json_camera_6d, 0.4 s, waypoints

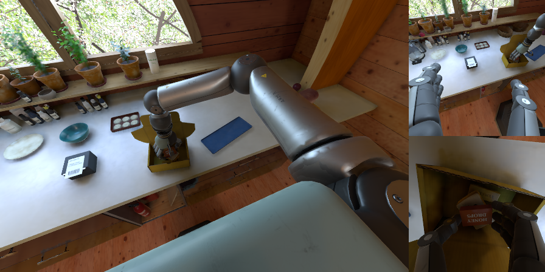R -173 74 691, -7 58 81, -87 36 -33, 56, tips 0 -38 145, 23 35 147, 0 36 147, -23 35 147. L -506 198 134, -8 -34 94, 100 3 9, 126, tips 0 76 145, 23 -74 147, 0 -74 147, -23 -74 147. Base. Head -21 51. Camera 657, 0 -62 -78
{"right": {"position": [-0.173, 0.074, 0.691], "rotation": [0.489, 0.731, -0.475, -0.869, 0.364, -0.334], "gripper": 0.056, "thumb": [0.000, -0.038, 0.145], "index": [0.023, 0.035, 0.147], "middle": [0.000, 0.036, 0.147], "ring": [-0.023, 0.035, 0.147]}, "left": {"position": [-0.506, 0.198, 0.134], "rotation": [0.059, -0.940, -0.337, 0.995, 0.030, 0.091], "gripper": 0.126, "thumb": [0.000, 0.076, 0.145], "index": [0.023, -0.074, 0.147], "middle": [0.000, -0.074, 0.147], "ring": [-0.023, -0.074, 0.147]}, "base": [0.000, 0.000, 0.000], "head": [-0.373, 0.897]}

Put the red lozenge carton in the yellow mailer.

{"right": {"position": [-0.173, 0.078, 0.696], "rotation": [0.490, 0.732, -0.474, -0.869, 0.364, -0.335], "gripper": 0.059, "thumb": [0.000, -0.039, 0.145], "index": [0.023, 0.037, 0.147], "middle": [0.000, 0.037, 0.147], "ring": [-0.023, 0.036, 0.147]}, "left": {"position": [-0.506, 0.198, 0.134], "rotation": [0.059, -0.940, -0.337, 0.995, 0.030, 0.091], "gripper": 0.126, "thumb": [0.000, 0.076, 0.145], "index": [0.023, -0.074, 0.147], "middle": [0.000, -0.074, 0.147], "ring": [-0.023, -0.074, 0.147]}, "base": [0.000, 0.000, 0.000], "head": [-0.373, 0.897]}
